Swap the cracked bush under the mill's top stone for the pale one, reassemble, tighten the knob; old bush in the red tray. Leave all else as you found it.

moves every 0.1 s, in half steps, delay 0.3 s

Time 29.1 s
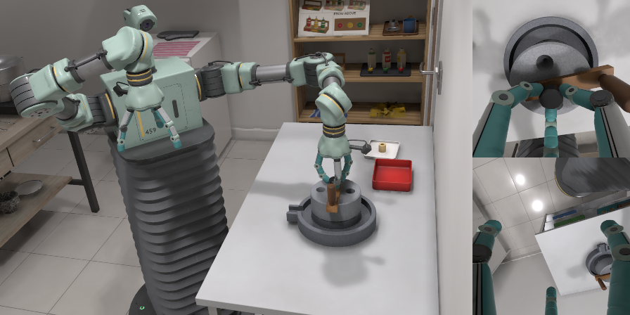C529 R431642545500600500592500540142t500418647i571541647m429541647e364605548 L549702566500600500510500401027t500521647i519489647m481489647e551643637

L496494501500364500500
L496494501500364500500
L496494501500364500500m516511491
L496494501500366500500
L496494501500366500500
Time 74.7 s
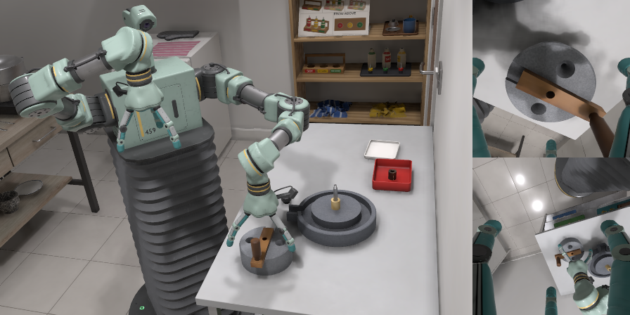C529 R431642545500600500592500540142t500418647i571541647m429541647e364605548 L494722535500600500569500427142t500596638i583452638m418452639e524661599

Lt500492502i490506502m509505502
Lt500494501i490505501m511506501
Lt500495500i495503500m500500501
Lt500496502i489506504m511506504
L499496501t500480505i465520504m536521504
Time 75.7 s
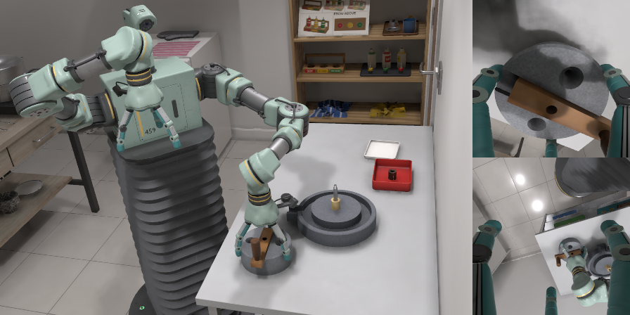C529 R431642545500600500592500540142t500418647i571541647m429541647e364605548 L494728535500600500569500427135t500577647i565463647m435462647e524666599

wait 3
L500476503
L500454503
L499422501
L499388501e503440497
L507358510e507434502
L521364521e514436509
L546386533e528426526
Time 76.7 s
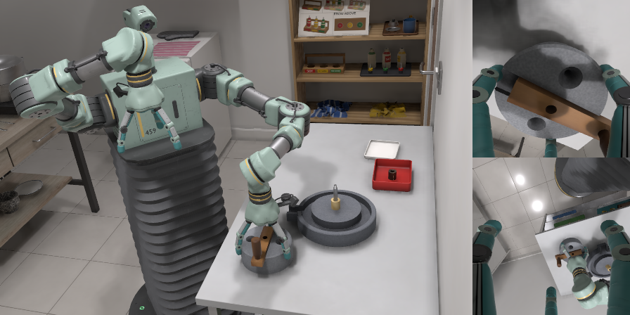C529 R431642544500600501592500540142t500418647i571541647m429541647e364605548 L495727535500600501569501427135t500576647i565463647m435462647e524664599

L569410542e540436542
L586430551e547450552
L593436555
L594444559
L593446561
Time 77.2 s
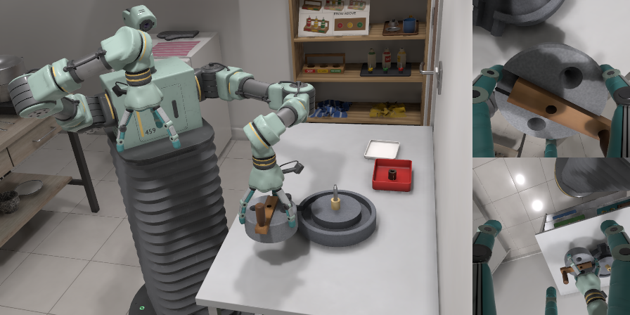C529 R431642545500600500592500540142t500418647i571541647m429541647e364605548 L500704538500600500568500427135t500576647i565463647m435462647e530650604

L593446561
L593446561
L594450559
L593454558
L586464553
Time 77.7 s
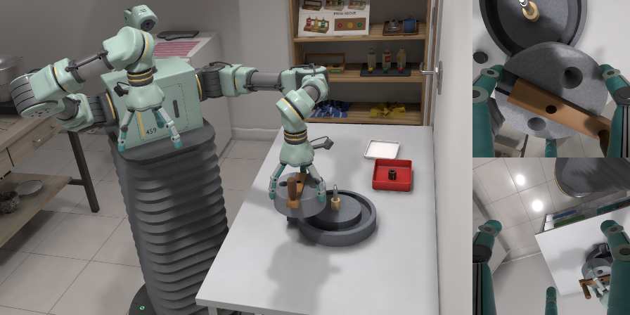C529 R432642545500600500592500540142t500418647i571541647m429541647e364605548 L523694552500600500569500427135t500576647i565463647m435462647e542644620

L574474548
L552486536
L531496523
L511496511
L500490506
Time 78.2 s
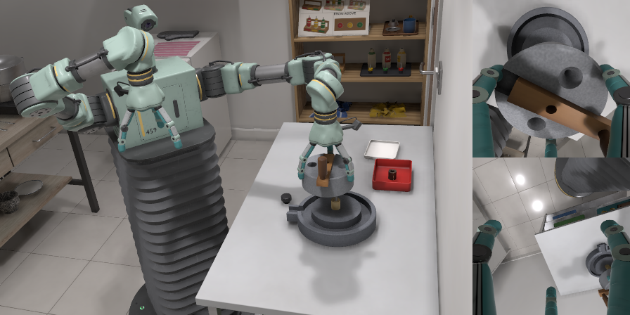C529 R432642545500600500592500540142t500418647i571541647m429541647e364605548 L544689564500600500569500427135t500576647i565463647m435462647e549640634

hold
hold
hold
hold
hold
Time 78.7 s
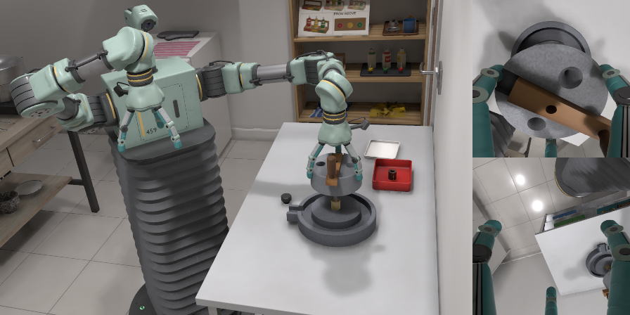C529 R431642544500600500592500540142t500418647i571541647m429541647e364605548 L549692566500600500569500427135t500576647i565463647m435462647e551642637

L493480501
L490478501
hold
hold
hold
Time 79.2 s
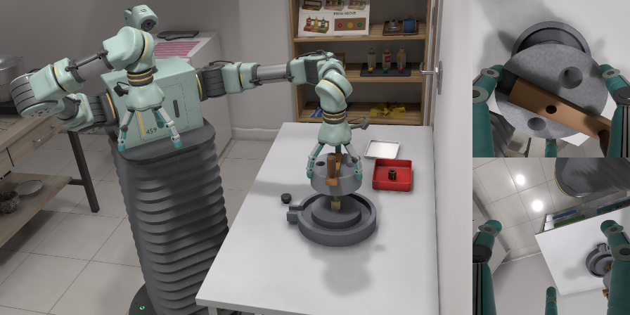C529 R432642545500600500592500540142t500418647i571541647m429541647e364605548 L549691566500600500569500427135t500576647i565463647m435462647e551642637

L496484504
L496500504
L496522507
L496540507
L496544504
L494536503
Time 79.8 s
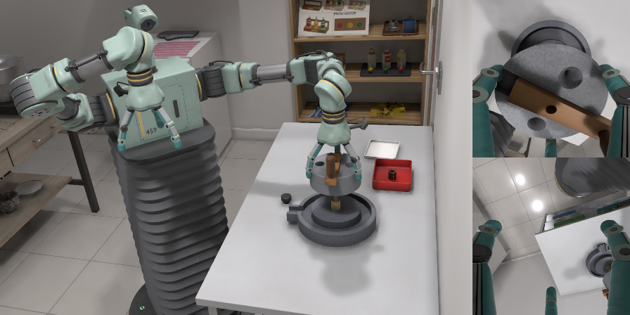C529 R431642545500600500592500540142t500418647i571541647m429541647e364605548 L549692566500600500569500427135t500576647i565463647m435462647e551642637

L494524503
L494512503
L494506503
L494504503
L494502503
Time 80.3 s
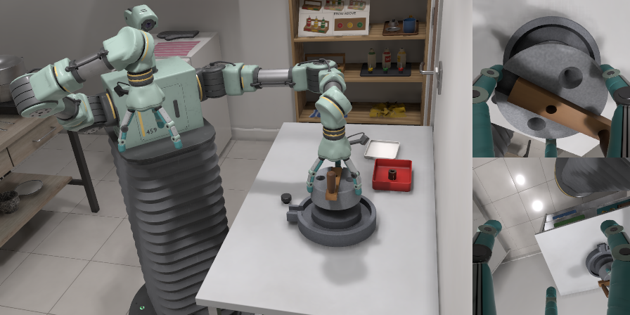C529 R432642544500600500592500540142t500418647i571541647m429541647e364605548 L549704567500600500569500427135t500576647i565463647m435462647e552649638

L497502503
L497502503
L497504503
L494502503
L494496503
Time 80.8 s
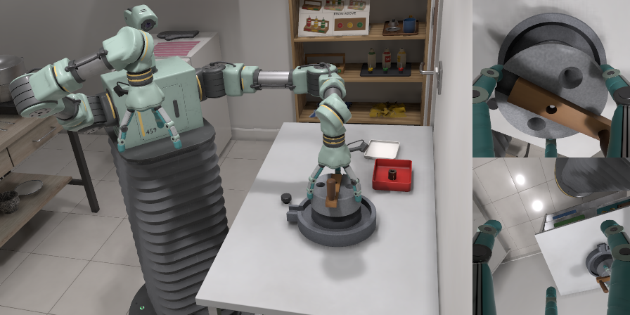C529 R432642545500600500592500540142t500418647i571541647m429541647e364605548 L549710567500600500569500427135t500576647i565463647m435462647e552652638

hold
hold
hold
L494498503t500467504i451528498m549529498
Lt500489503i483510504m517510504
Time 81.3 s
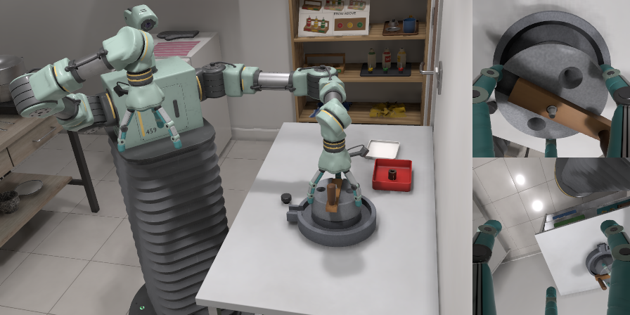C529 R431642545500600500592500540142t500418647i571541647m429541647e364605548 L549713567500600500569500427135t500576647i565463647m435462647e552654638

Lt500501500i501500500m499500500
Lt500502500i501499500m498499500
Lt500502500i502498500m497499500
L497498503t500502500i502498501m497498500
Lt500504499i504497499m496498499
hold
Lm498499499
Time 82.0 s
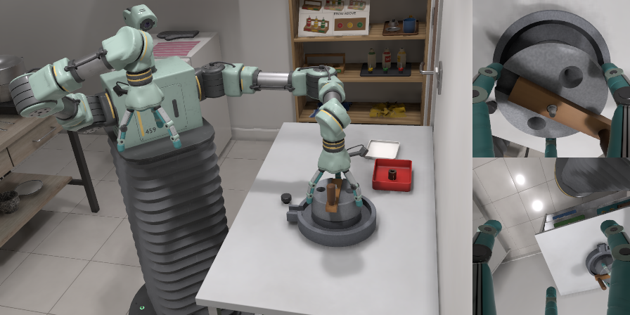C529 R431642545500600500592500540142t500418647i571541647m429541647e364605548 L548713567500600500569500427142t500581647i569461646m432460647e552654638

Lt500499500
Lt500499500
Lm499500500
L497492503t500504498i503498498m496498498
L497468503t500508495i507495495m493496495
L499438501
L497410500
L496394501t500492504i496502503m504502503
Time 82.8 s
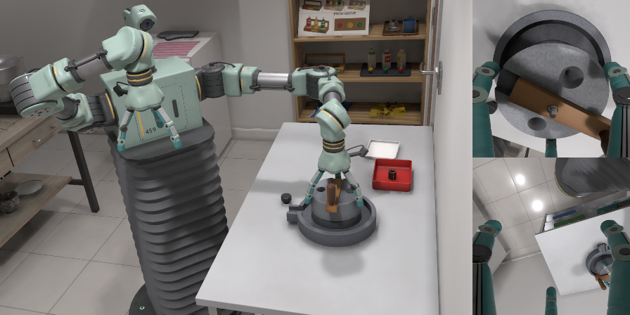C529 R431642545500600500592500540142t500418647i571541647m429541647e364605548 L548713567500600500569500427142t500585645i573458645m427458645e552654638

L496386501t500482506i490506506m509506506
L493390504t500486505i490506505m510506505
L474412525500492500500t500494502i490506503m510506503
L450440549500484500500t500501500i490506501m510506501
L431482573500468500500t500500499i489506500m510506500
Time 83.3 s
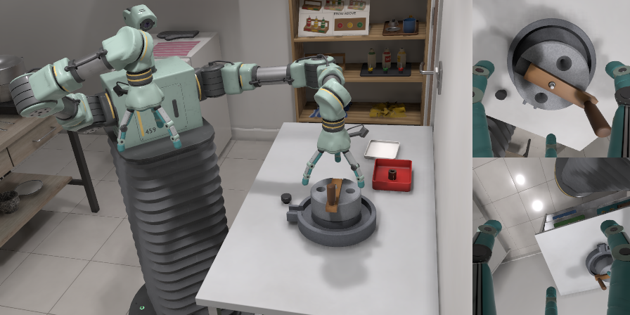C529 R431642545500600500592500540142t500418647i571541647m429541647e364605548 L549695567500600500569500427142t500582645i575457644m425457644e551644638

L418514585501456501500t500497500i490506500m509505500
L413542591501442501500t500490500i490506500m509505500
L410554591501436501500t500489500i490506500m510505500
L413560588501430501500t500490500i490506500m509505500
L417566584501428501500t500492500i490506500m509505500e511566534
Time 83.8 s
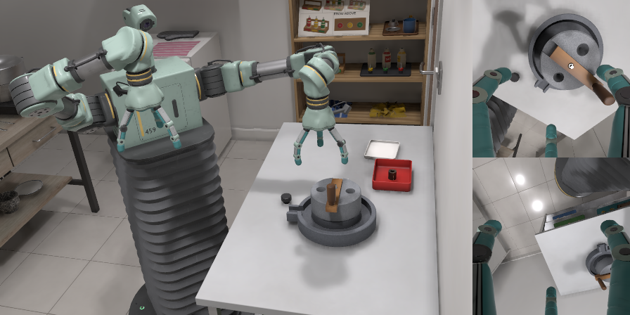C529 R431642545500600500592500540142t500418647i571541647m429541647e364605548 L538685578500600499580499440124t500575647i558467647m442466647e553640646

L425574575501426501500t500492500i490506500m510506500
L436584566501428501500t500492500i490506500m510506500
L456592543501430501500t500491500i496502500m509506500
L476598524499434501500t500491500i495502500m504503500
L490590510500442500500t500491500m503502500
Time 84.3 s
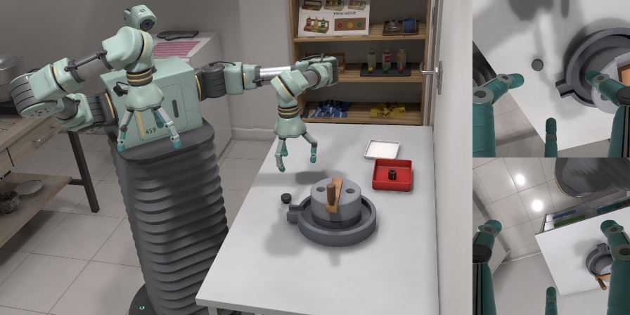C529 R431642545500600500592500540142t500418647i571541647m429541647e364605548 L520699596501600500599499488091t500559647i543476647m456474647e556653655

L496570504500450500500t500493500i499500500
L496540501500468500500t500490498i486509496m515508496
Lt500497500i499501500m501500500
Lt500490499i490506498m509505498
Lt500500501i506497501m494496501
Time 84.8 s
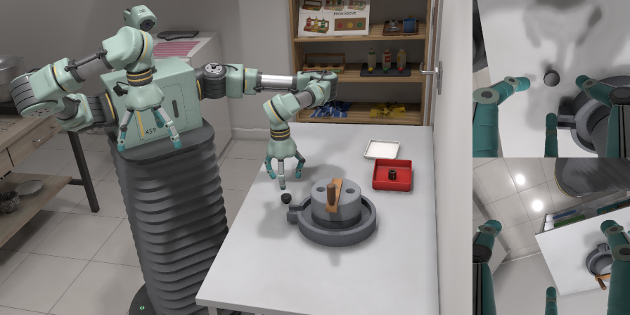C529 R431642545500600500592500540142t500418647i571541647m429541647e364605548 L515719602500600500594500535070t500546647i536479647m464479647e556666659

L499498501500500500500i505497501m495497501
hold
L499502501
L500526500
L500552500
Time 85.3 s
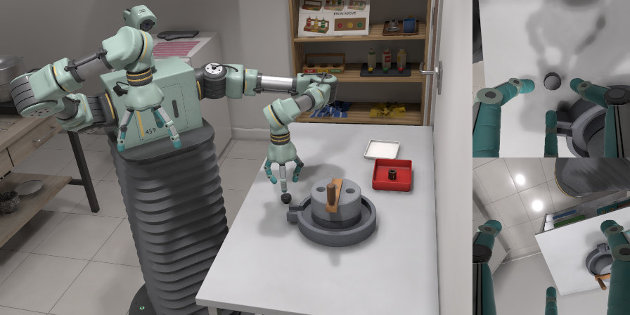C529 R431642545500600500592500540142t500418647i571541647m429541647e364605548 L515721602500600500591500542060t500539647i532482646m468481646e556668659

L500568500
L500562500
L499540501
hold
hold
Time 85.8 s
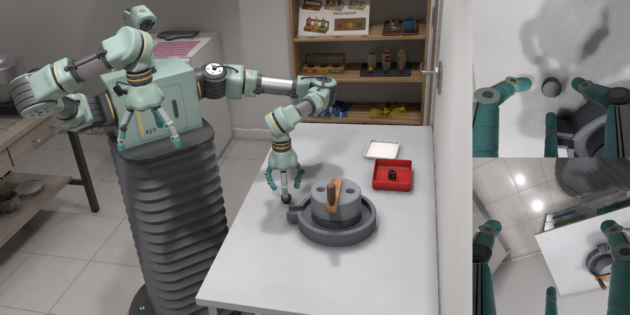C529 R431642545500600500592500540142t500418647i571541647m429541647e364605548 L515729602500600500591500542064t500541647i535480647m465480647e555672660

Lt500495500i496502500m504503500
Lt500488500i489506500m511506500
Lt500487500m511506500
L497498500t500487500i489506500m511506500
Lt500487500i489506500m511507500
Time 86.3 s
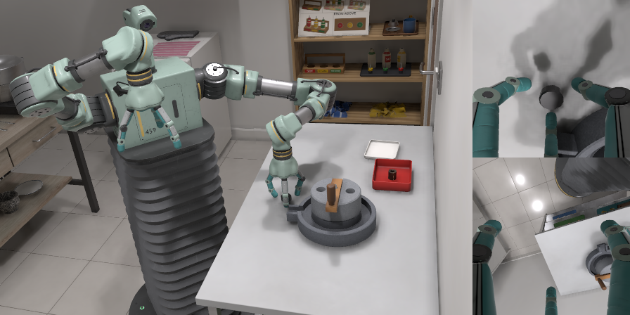C529 R431642545500600500592500540142t500418647i571541647m429541647e364605548 L515735602500600500591500542063t500539647i534480647m466480647e554674660

Lt500487500i489507500m511507500
Lt500499499i497502499m503502499
Lt500495496i493504495m507505495
Lt500490494i487508492m514508492
Lt500486493i484509491m517509490
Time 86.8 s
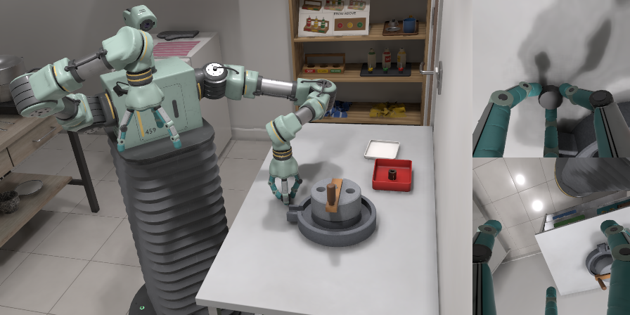C529 R431642545500600500592500540142t500418647i571541647m429541647e364605548 L515735602500600500591500542029t500521648i520488648m480488648e554674660

L499496501t500487494m516509491
hold
hold
hold
hold
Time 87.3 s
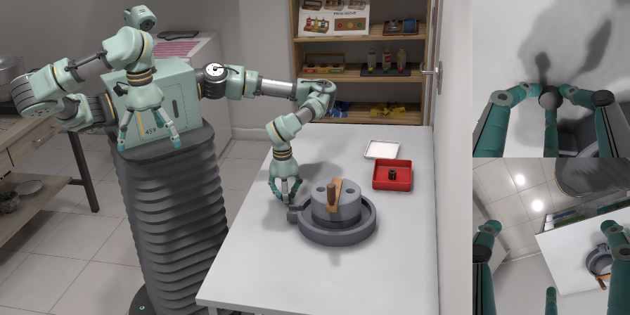C529 R431642545500600500592500540142t500418647i571541647m429541647e364605548 L515735602500600500591500542027t500521646i519489646m481489646e554675660

hold
L499498499
L501500499
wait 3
L496470501
L496442501500496500500
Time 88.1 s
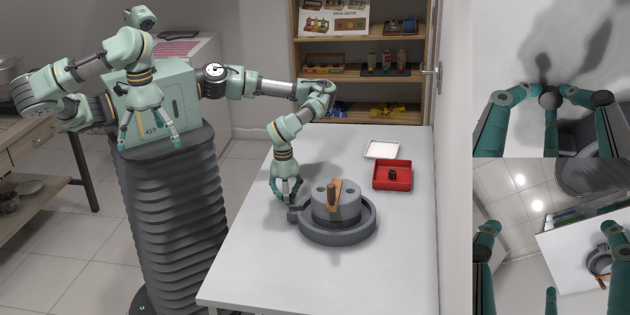C529 R431642545500600500592500540142t500418647i571541647m429541647e364605548 L516735602500600500591500542027t500521646i519489646m481489646e554675660

L497414500500482500500
L499404499500466500500
L504398493500450500500
L513400485500440500500
L533412465500432500500
L552428444500428500500
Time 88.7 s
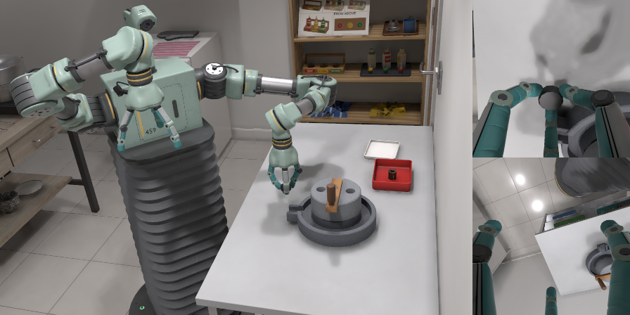C529 R431642545500600500592500540142t500418647i571541647m429541647e364605548 L516723602500600500587500550027t500521646i519489646m481489646e555669659

L567444426500426500500
L576454418500426500500
L579460415501428499500
L580466413500432497500
L579472415500438497500
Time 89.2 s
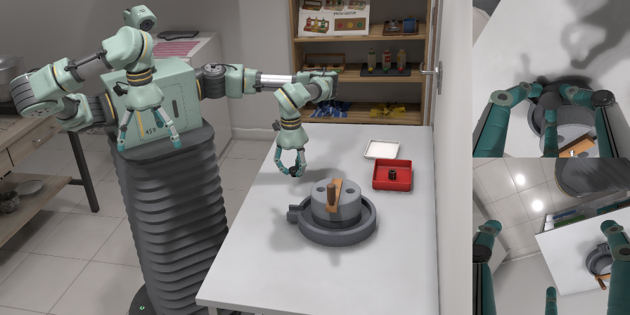C529 R431642545500600500592500540142t500418647i571541647m429541647e364605548 L524705593500600500550500586027t500521646i519489646m481489646e555662653

L576478420499446499500
L562488434499462499500
L544498454499478499500
L523502475
hold
